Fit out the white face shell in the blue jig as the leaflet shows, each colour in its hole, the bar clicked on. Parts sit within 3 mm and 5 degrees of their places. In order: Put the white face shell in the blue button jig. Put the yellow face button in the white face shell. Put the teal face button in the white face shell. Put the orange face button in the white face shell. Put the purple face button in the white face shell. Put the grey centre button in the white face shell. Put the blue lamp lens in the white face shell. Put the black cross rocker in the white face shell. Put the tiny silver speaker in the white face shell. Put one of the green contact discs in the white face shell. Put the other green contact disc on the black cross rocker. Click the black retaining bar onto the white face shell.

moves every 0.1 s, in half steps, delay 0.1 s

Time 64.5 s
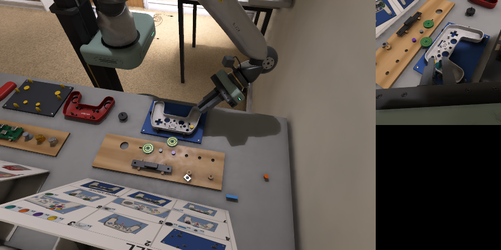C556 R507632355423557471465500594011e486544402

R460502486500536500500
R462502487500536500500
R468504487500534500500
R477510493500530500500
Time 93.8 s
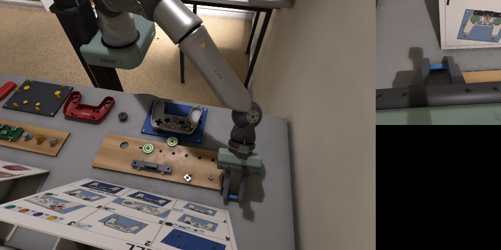C556 R530649290487567427402500517031e480562385

R498448501
R496444499
R491444511
R479448526
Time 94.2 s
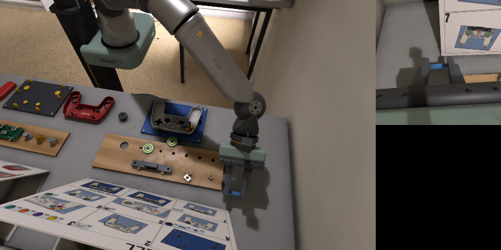C556 R530639291487567427401500517031e477556385

R461464547
R446482566
R437494578500502500500e468428538
R434500581
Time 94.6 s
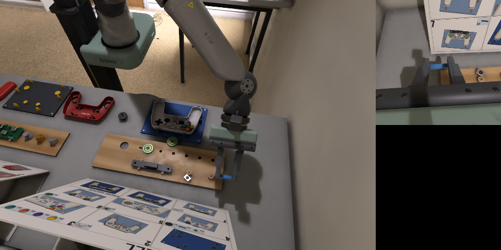C556 R522631300488567427401500517031e472541392

R432502582
R435502583503502501500
R435500583
R432500582
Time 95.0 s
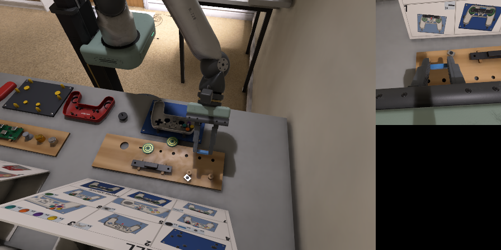C556 R508630319487567427402501518031e465527402

R432502582500504500500
R436504580e472464537
R442510572
R449518561
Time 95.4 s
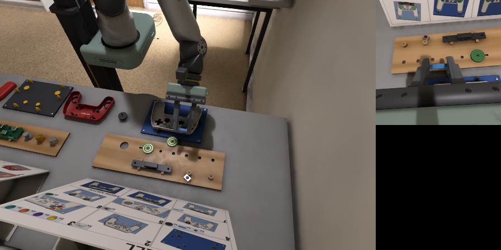C556 R493631337486567427402501519031e459518411

R469536540
R485552518
R495554504
R499542503
